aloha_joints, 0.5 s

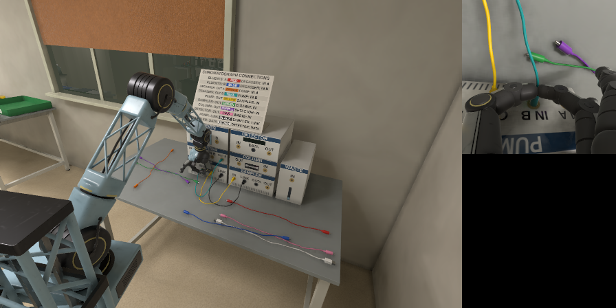R joints 22 37 10 96 5 38 -100, 793 -142 56, 20 11 -97, 12 98 14, 0, tips 0 -14 160, 30 99 174, 0 6 161, -30 99 175. Torso joints 395. Base. Camera -340 -492 774, 88 13 -45, 16 -99 4
[0.380, 0.654, 0.179, 1.674, 0.083, 0.660, -1.745, 0.00, 0.000, -0.014, 0.160, 0.030, 0.099, 0.174, 0.000, 0.006, 0.161, -0.030, 0.099, 0.175, 0.395, 0.000, 0.000, 0.000]

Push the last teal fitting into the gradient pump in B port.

[0.429, 0.656, 0.245, 1.681, 0.023, 0.647, -1.703, 0.14, 0.000, -0.025, 0.159, 0.030, 0.120, 0.160, 0.000, 0.022, 0.160, -0.030, 0.121, 0.160, 0.395, 0.000, 0.000, 0.000]
